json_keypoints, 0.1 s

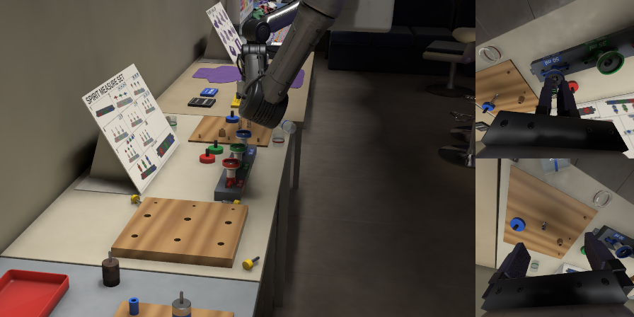R 297 -379 187, 0 0 -100, -58 81 0, 94. L 271 -116 156, 0 0 -100, 50 87 0, 13. Base. Camera 57 1659 701, 13 -92 -36, -99 -15 2
{"right": {"points": [297.2, -379.1, 307.5, 330.2, -425.8, 187.6, 264.0, -333.0, 187.4]}, "left": {"points": [271.3, -116.6, 276.5, 279.4, -102.2, 156.5, 263.2, -130.5, 156.4]}, "base": [0.0, 0.0, 0.000]}

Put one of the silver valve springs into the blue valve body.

{"right": {"points": [296.8, -378.8, 307.4, 329.8, -425.4, 187.4, 263.6, -332.6, 187.3]}, "left": {"points": [285.5, -119.8, 268.1, 290.9, -111.1, 148.1, 281.0, -128.5, 148.0]}, "base": [0.1, 0.1, 0.000]}
